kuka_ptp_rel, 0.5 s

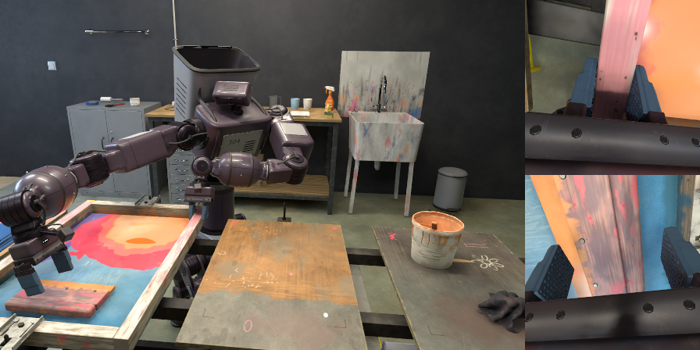R joints 30 84 10 49 -88 87 -79, 573 -799 929, 28 16 -95, 69 -72 9, 94. L joints 101 -6 -74 93 -133 90 71, 409 -318 883, 29 -29 -91, -71 -71 0, 32. Torso joints 137. Camera 1451 -891 1434, -73 60 -32, 63 77 1

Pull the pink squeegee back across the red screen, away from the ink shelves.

R: PTP_REL {A1 7.52, A2 -2.32, A3 -6.10, A4 -4.96, A5 -1.73, A6 2.78, A7 -0.84}
L: GRIP(20.9)
